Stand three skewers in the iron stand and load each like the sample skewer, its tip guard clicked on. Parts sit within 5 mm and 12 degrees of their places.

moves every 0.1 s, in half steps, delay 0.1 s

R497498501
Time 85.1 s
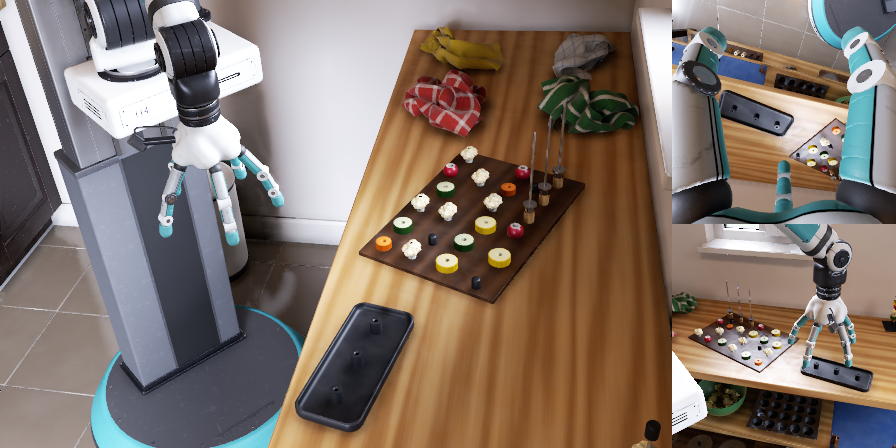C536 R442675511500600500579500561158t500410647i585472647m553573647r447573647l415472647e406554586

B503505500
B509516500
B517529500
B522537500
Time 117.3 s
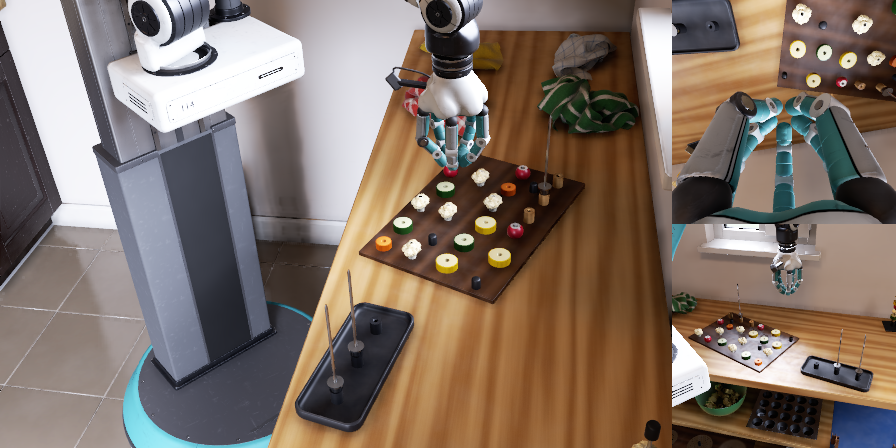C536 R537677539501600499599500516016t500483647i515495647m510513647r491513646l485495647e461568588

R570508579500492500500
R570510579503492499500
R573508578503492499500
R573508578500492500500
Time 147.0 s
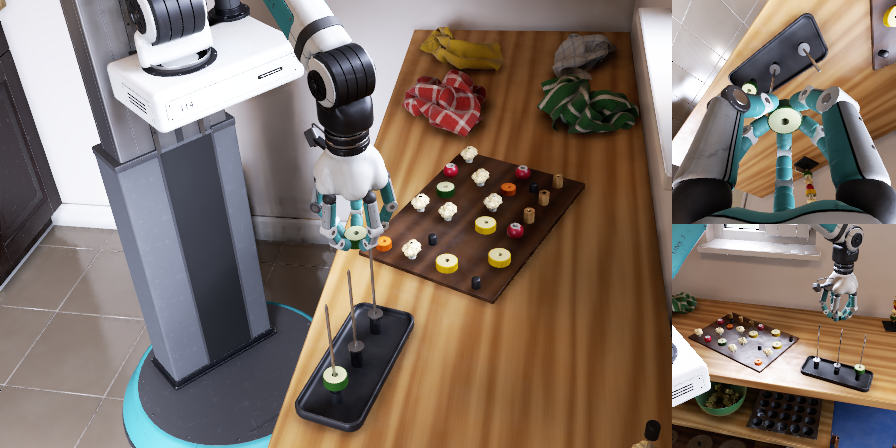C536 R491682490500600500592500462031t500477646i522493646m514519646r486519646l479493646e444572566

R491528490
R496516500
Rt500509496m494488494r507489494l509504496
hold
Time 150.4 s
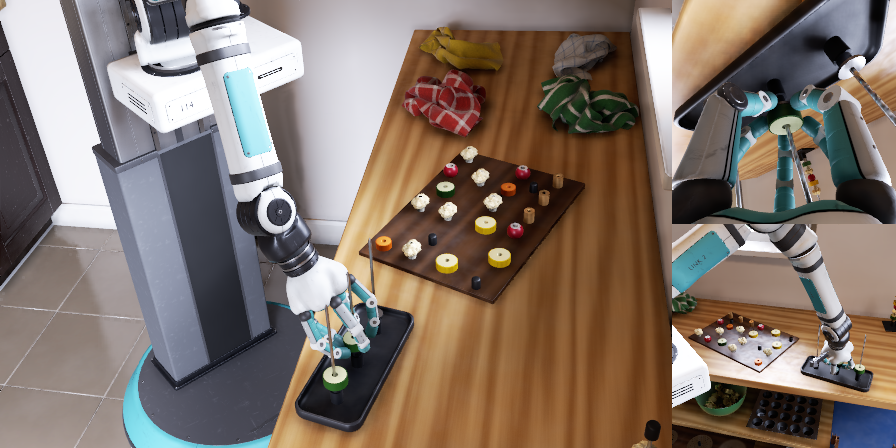C536 R489728488544588482581453466039t500474646i524492646m516523648r484524648l475493647e440586550

Rr496503499
R501500503m502502500l496498500
hold
hold
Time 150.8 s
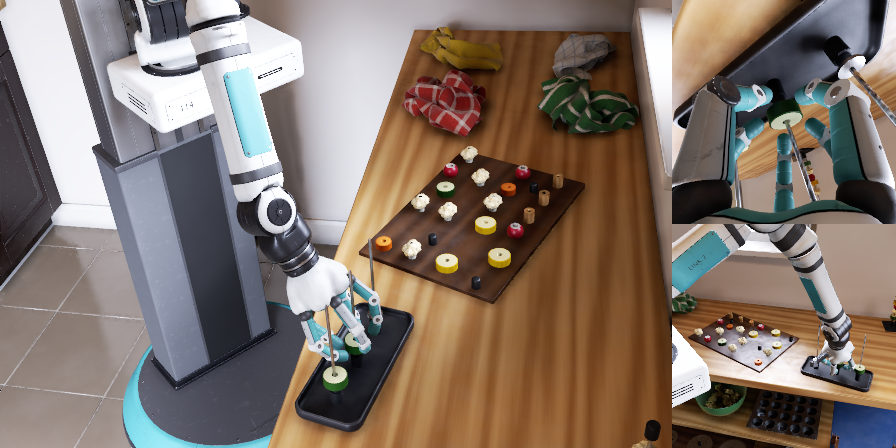C536 R489728488544588482581453466051t500467646i531490646m519527647r480528647l469490647e440586550

R497496501
R497486501
R497472501
R499446502
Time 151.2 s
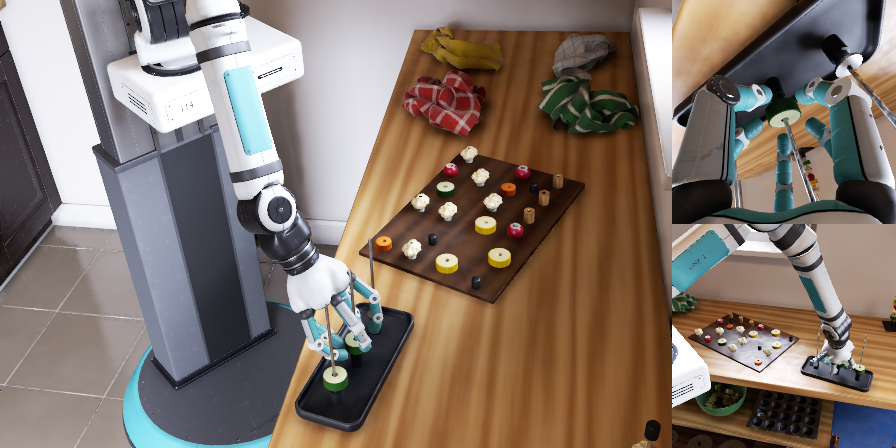C536 R489725488544588482581453466051t500466646i531490646m519527647r480528647l468490647e440584551

R499426502
R501418503503500508500
R501422503508500514500
R503422499508500518500
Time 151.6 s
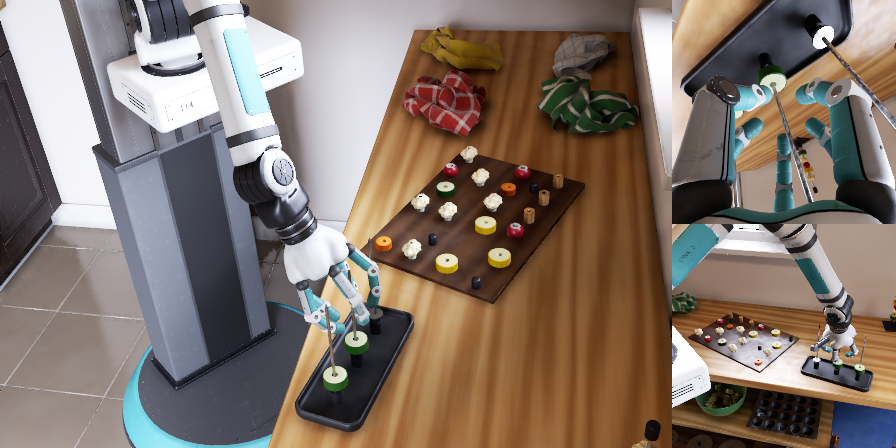C536 R489709489539591484584458465051t500466646i532490646m519527647r480528647l468490647e438575560

R501422498509500521500
R500420500510500523500m500499500r501499500
R499414502512500529500m499499500l501500500
R501406503513500533500t500503499i496502499m497495498r503495498l505501498
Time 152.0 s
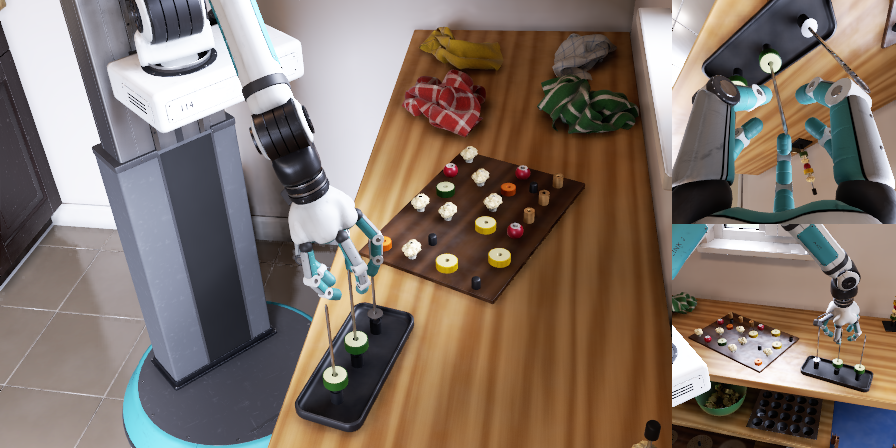C536 R489692489523597491590476463051t500466646i532490646m519527647r481527647l468490647e438569567

R508410514513500533500t500501500i499500500m499499500r501498500l502500500
R515428534512498529500t500501500i498501499m498498499r502497499l502501499
R524458559509494521500t500502500i497501499m498497499r502497499l503501499
R535488580506492513500t500499500i500500501m500499500r501500500l500501500
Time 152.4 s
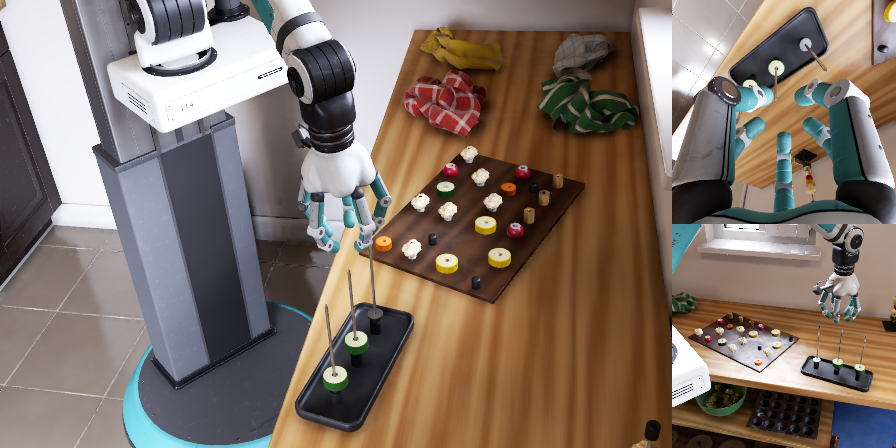C536 R493677498501600499593499464043t500469646i528491645m517523646r483523646l472491645e441566572

R539514593502490505500t500502499i497501499m498497499r502498499l503501499
R538530594502486501500t500500501i502499501m502503501r498502501l498499501
R536538594500484500500r498502501
R537540592500484500500m502503501
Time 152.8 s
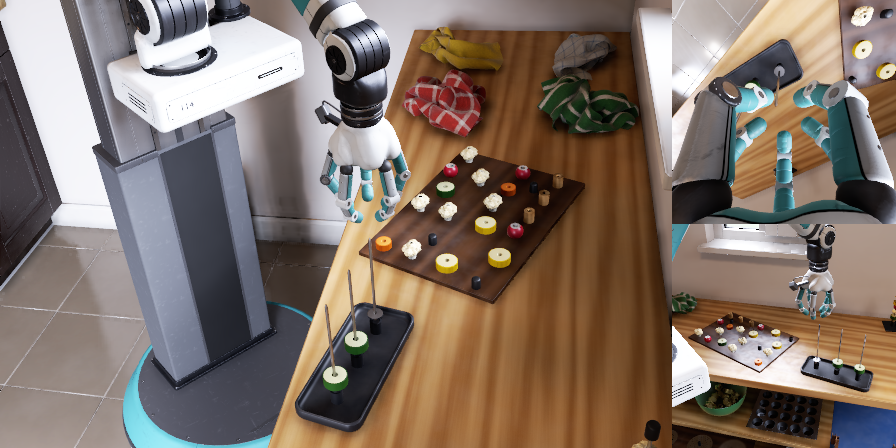C536 R500682516499600499596500473045t500469647i529490646m518524646r482524646l472491646e445563580

R537540592501486498500
R537540592501486498500
R537540592503486499500
R537542592503484499500
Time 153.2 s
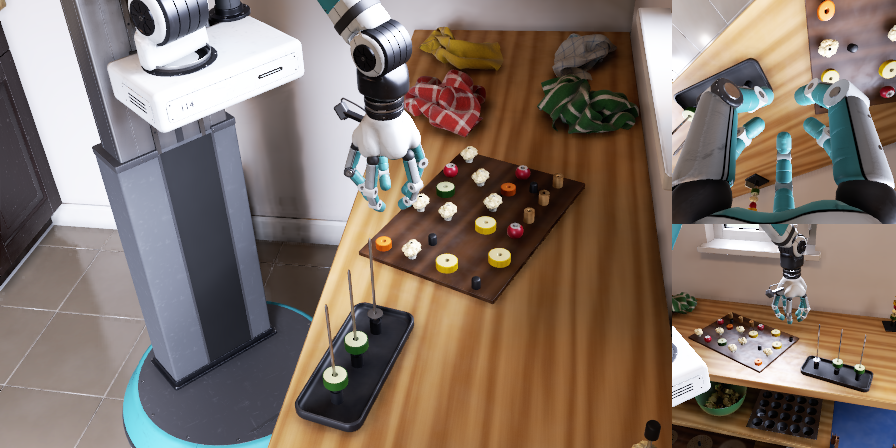C536 R509692536500600500599500483047t500469647i530490646m518525646r482525647l471490646e450563586

R535542591500484500500
R535540591500486500500
R537540592501486498500
R537542592501484498500
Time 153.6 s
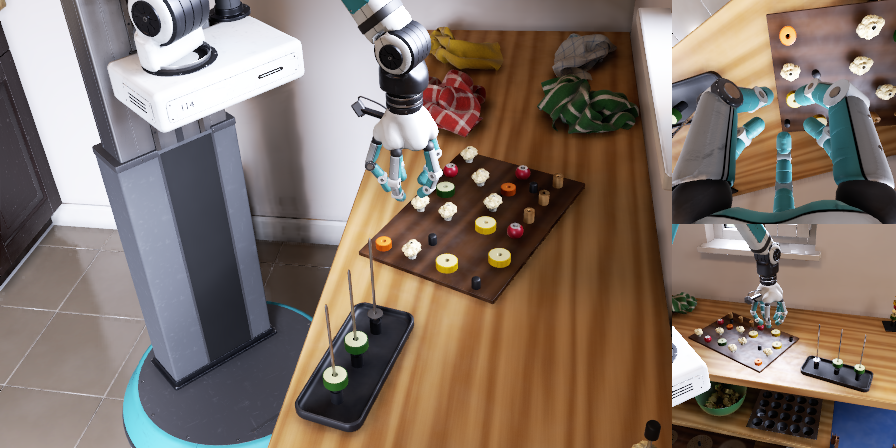C536 R517701556499600499600501494047t500469647i530490646m518525646r482525647l471490646e457564592

R537540592501484498500
R535540591503486499500
R535540591502486501500
R537540592500486500500
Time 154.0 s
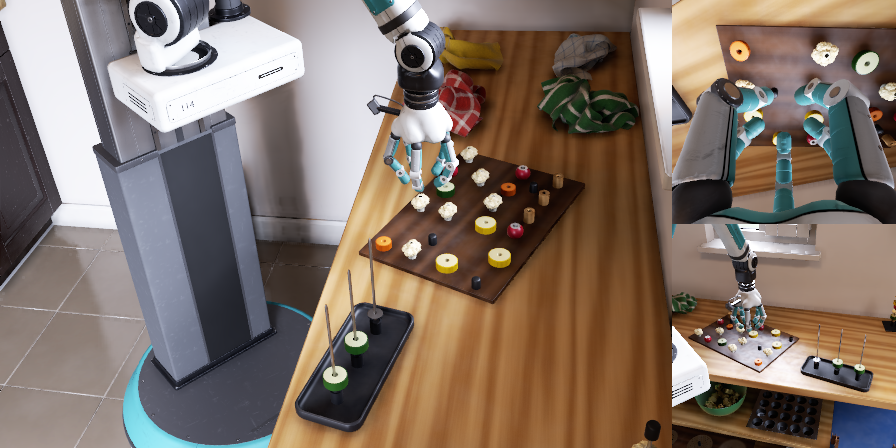C536 R525710576499600500600501506047t500469647i530490646m518525646r482525647l471490646e465568598

R537540592501488498500
R537540592501490498500
R534538584
R528536576
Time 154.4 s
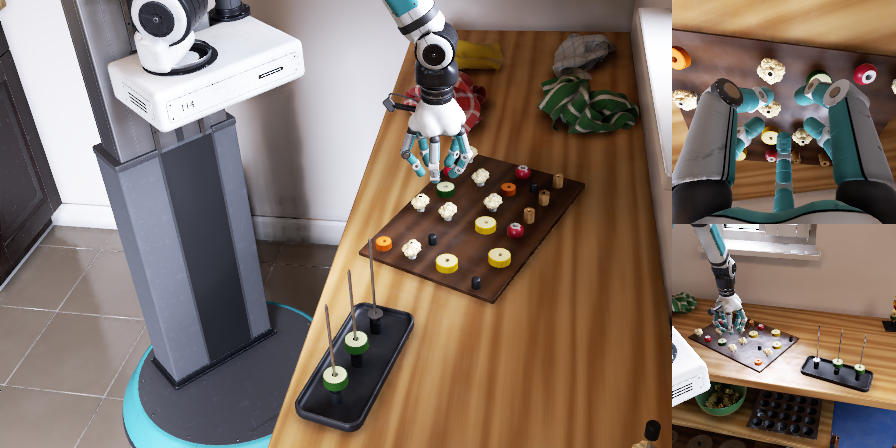C536 R534720595499600499599501513047t500469647i530490646m518525646r482525647l471490646e474574606

R520532553
R510526530
R504514512
R499504504
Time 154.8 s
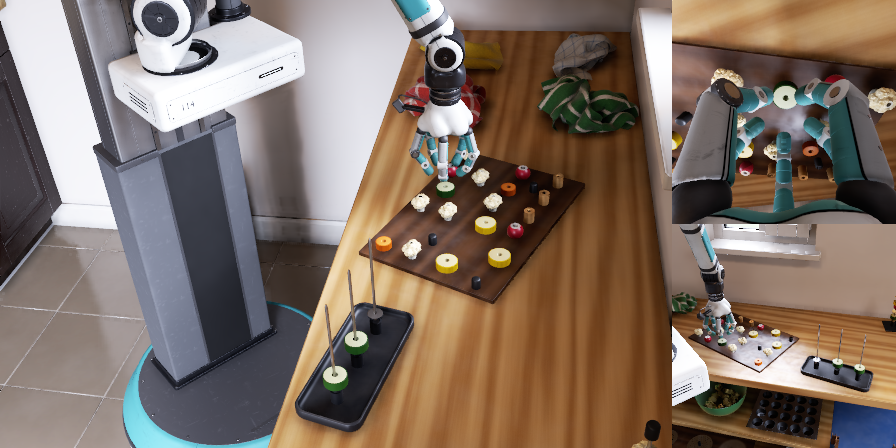C536 R537725603499600500599501513047t500469647i530490646m518525646r482525647l471490646e479579610

hold
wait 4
R496498499
hold
hold
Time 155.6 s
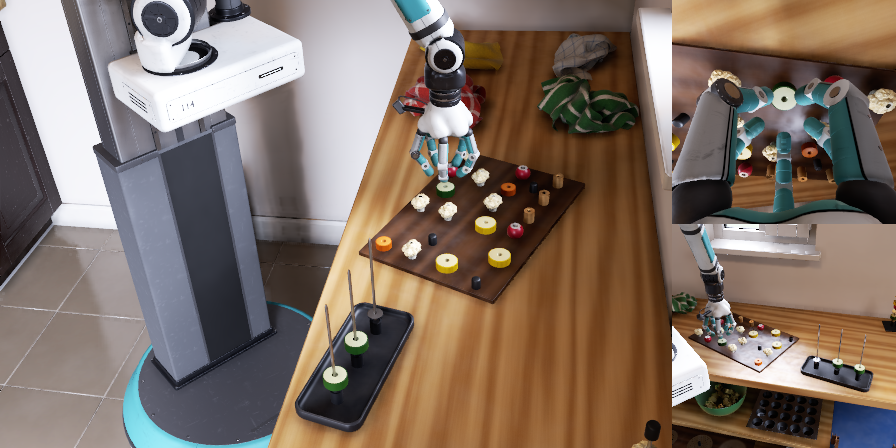C536 R537726603500600500599500513047t500469647i530490646m518525646r482525647l471490646e479579610

R497500501
R497508501
R497520501501498498500
R497536501
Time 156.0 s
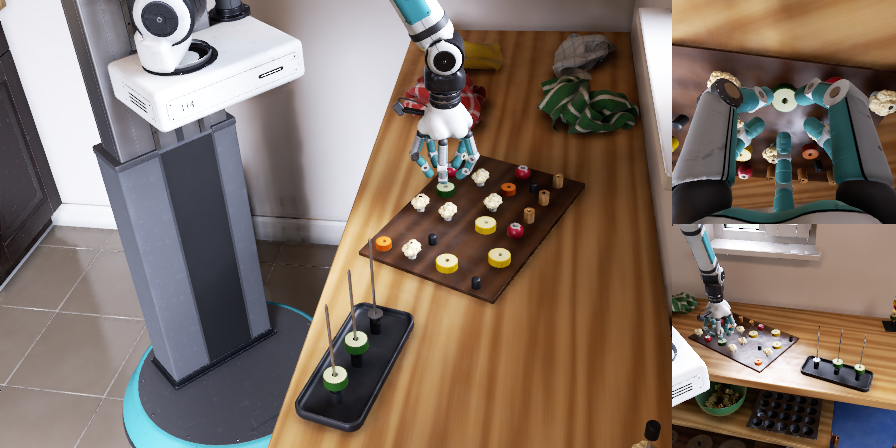C536 R537728603500600500599500513047t500469647i530490646m518525646r482525647l471490646e480580610

R496548499t500503500i499501500m499499500r501499500l501500500
R498542499t500506500i496502500m497496500r503496500l504501500
R497528501
R496512500t500506500i495501500m497496500r503496500l504502500
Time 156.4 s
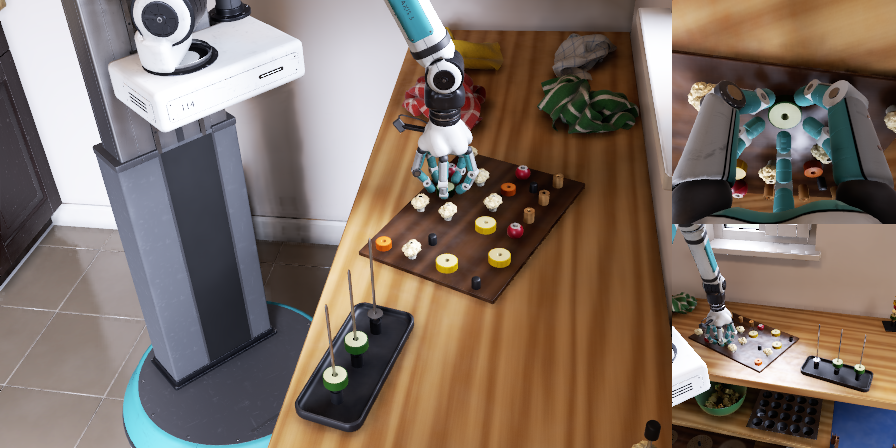C536 R537737603500600500599500513039t500473647i528491647m517523646r483523647l473491646e485586609

R496502500t500506500i495501500m497496500r503496500l504502500
Rt500506500i495501500m497496500r503496500l504502500
Rt500500499i495502500m501500500r502498500l504501500
Ri495502500m501500499r500500499l504501500
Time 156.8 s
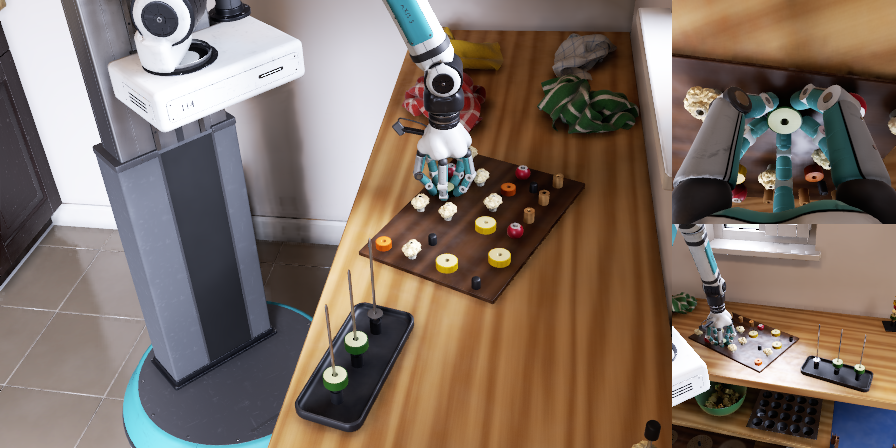C536 R537737603500600500599500513034t500477648i523492647m515521647r485520648l476492647e485586609

Rt500506497i497501498m497495497r503495497l503501498
R498496499t500510497i493502496m493491496r506491496l507502497
R498486499t500512496i488504493m491487494r509488494l512504494
R497472497
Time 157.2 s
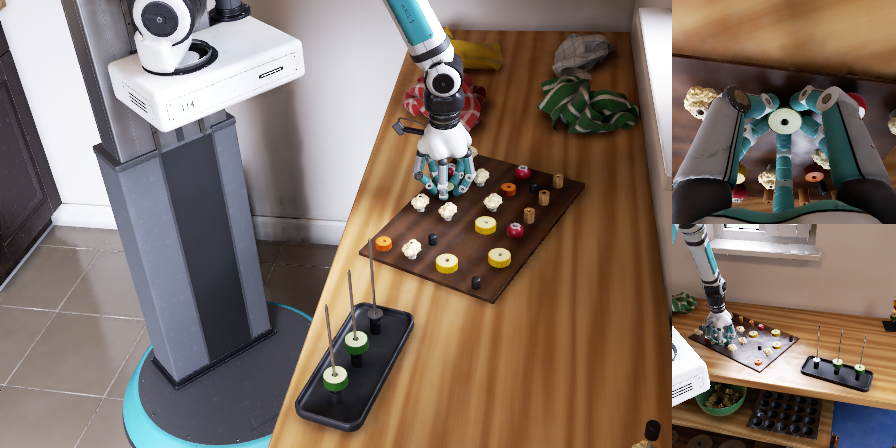C536 R537736603500600500599500513032t500478647i522493646m515520646r486519647l478493646e484586609

R491456486m492489494r509488493
R483446467
R474444440t500510495
R464450417
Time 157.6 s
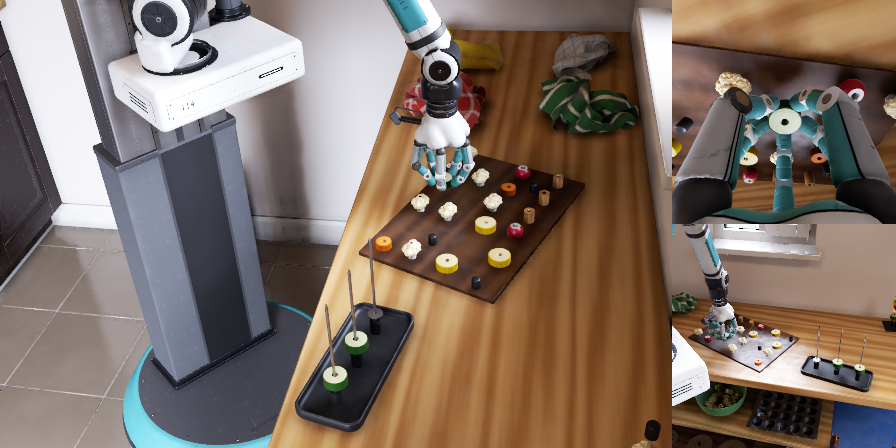C536 R534726596500600500599499513031t500479647i522493646m514520646r486519647l478493646e478578606

R459452407
R458454404
R457454406499502502500
R457454406
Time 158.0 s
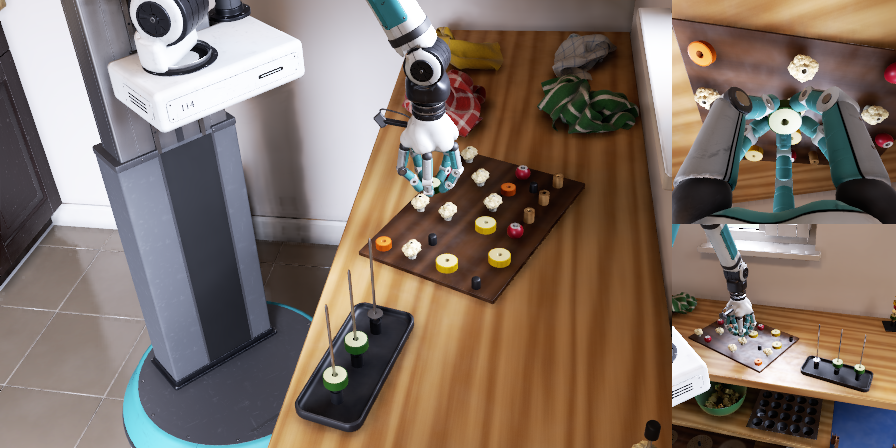C536 R525717575500600501599500513031t500479647i522493646m514520646r486519647l478493646e468572596

R458452404
R458452404
R458454404
R457454406
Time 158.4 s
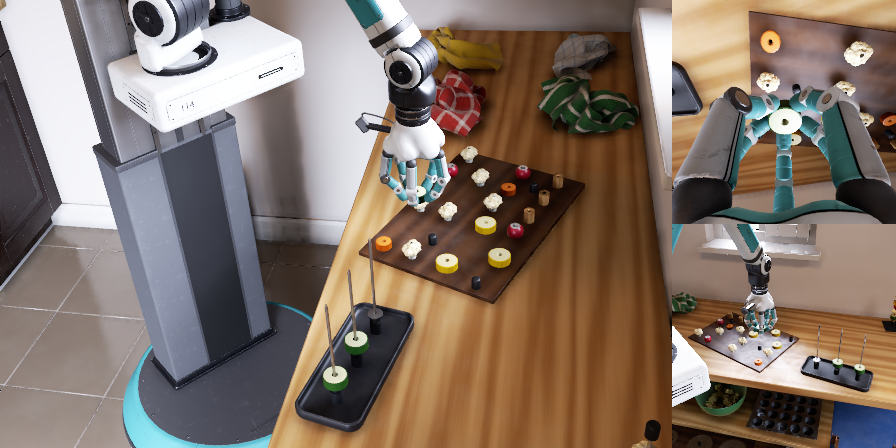C536 R517707554500600501599500513031t500479647i522493646m514520646r486519647l478493646e459567589

R460452405498502499500t500511495i489502495r509489493l510504495
R457454406
R458454404
R457454406
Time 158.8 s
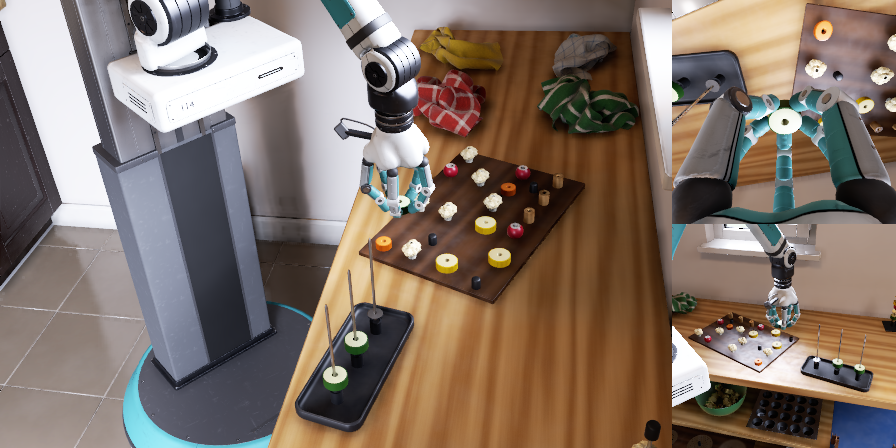C536 R509697533501600500599499512031t500479647i522493646m514520646r486519647l478493646e452565583

R457452406
R459454407499502502500
R463460414
R468470429
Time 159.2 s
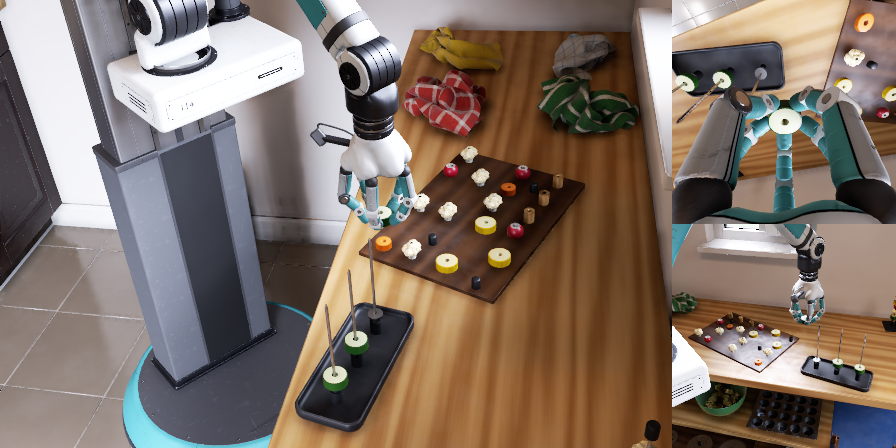C536 R501688513500600500599500511031t500479647i522493646m514520646r486519647l478493646e447566577

R478486453
R486500475
R493504491
hold
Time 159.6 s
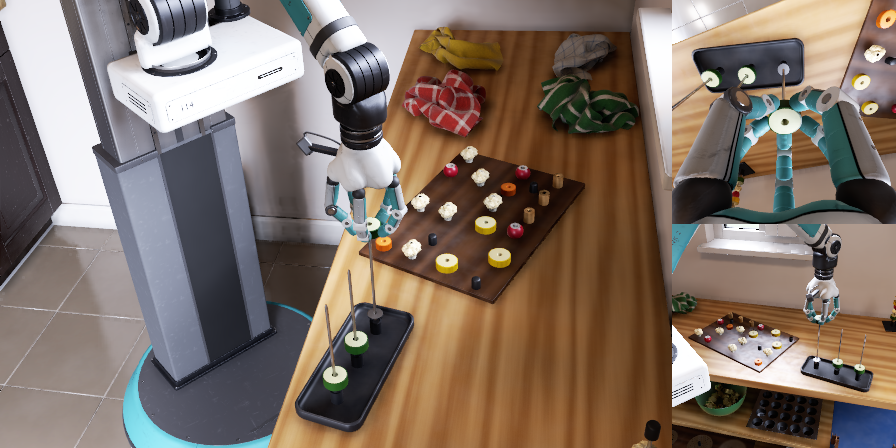C536 R498687506500600500599500511031t500479647i522493646m514520646r486519647l478493646e446567574

hold
hold
hold
R497508501t500510495i493501497m494490495r507490494l506503496
R497520501t500509496i494501498m495492496r506492495l505503497
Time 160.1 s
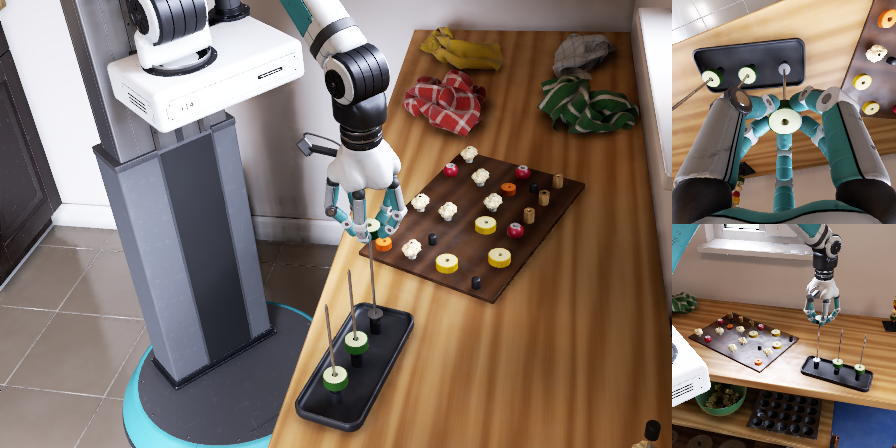C536 R498687506500600500599500511031t500479647i522493646m514520646r486519647l478493646e446568573

R497528501t500508496i495501498r506492496l504502498
R497534501t500507497m495494497r505493497l503502499
R497554501i496501498
R497568501t500506497m496494497r505494497
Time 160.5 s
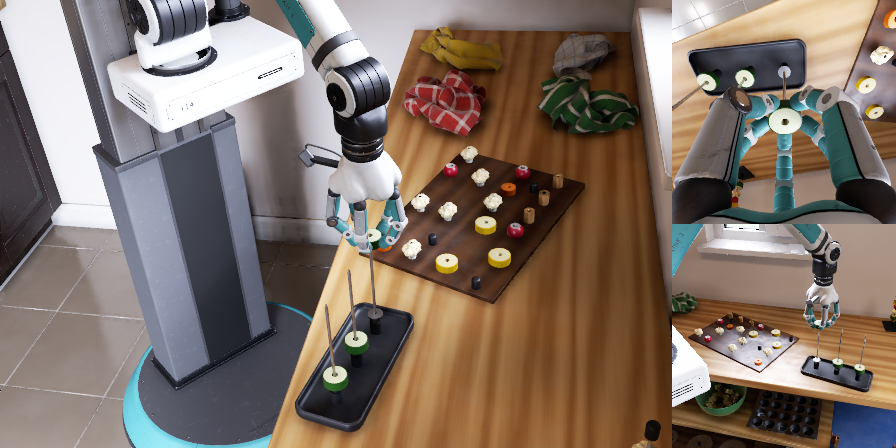C536 R498694506500600500599500511031t500478647i522493647m515520647r486520647l478493646e448571570

R499566502494500504500
R499552504489500511500
R500538506482500519500t500506498r504494497l503501499
R500528504477500525500
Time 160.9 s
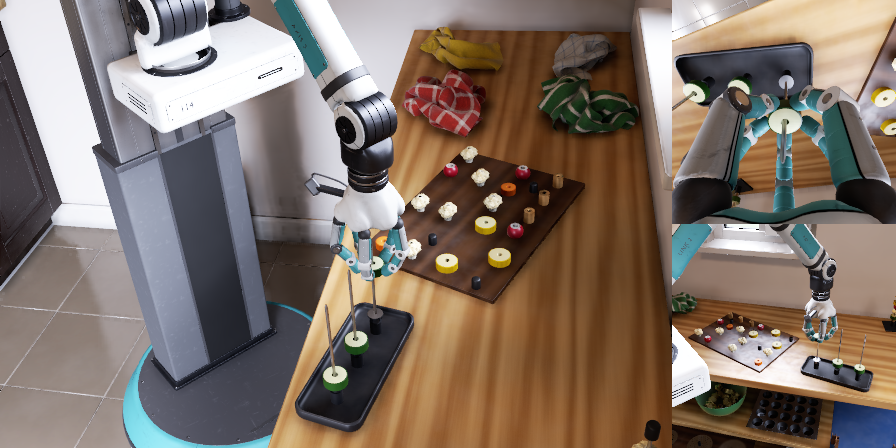C536 R498707506494600495599507511032t500478647i523493646m515520647r486520647l477493646e454576568

R502526505474500528500m496495498
R503526503474500528500
R502532505474500528500i497501499l503502498
R501538503477500525500m496496498
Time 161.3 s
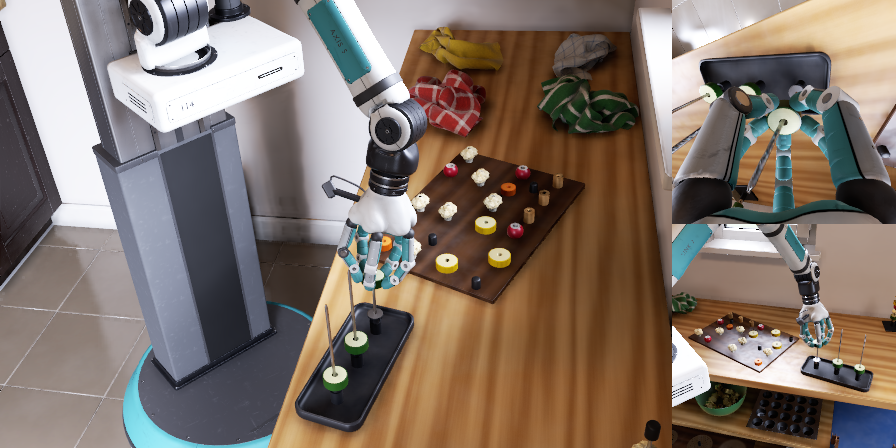C536 R498713507474594477596528508032t500478648i522493646m515519646r485519647l477492647e464582570

R499552502485498516500
R496564500i497500499m496497498
R494558500497500501500
R494542500t500505497i498500499m497498499r504497498l503503498
